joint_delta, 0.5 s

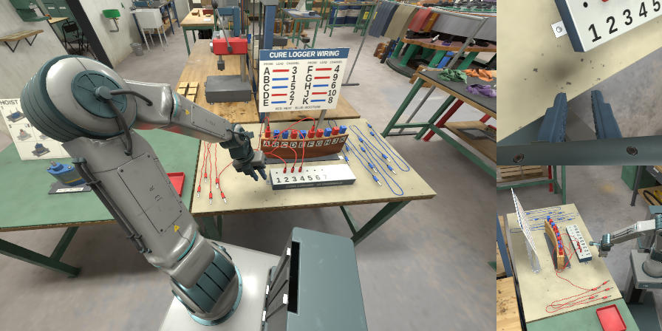R joints 22 25 -74 132 0 32 -4, -3 -373 136, -42 -12 -90, -91 0 42, 25. Torso joints 529. Base. Head -77 47. Camera -59 73 680, 15 -66 -73, -97 -22 0

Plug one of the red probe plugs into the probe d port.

R479493569425515769466503 B500500500
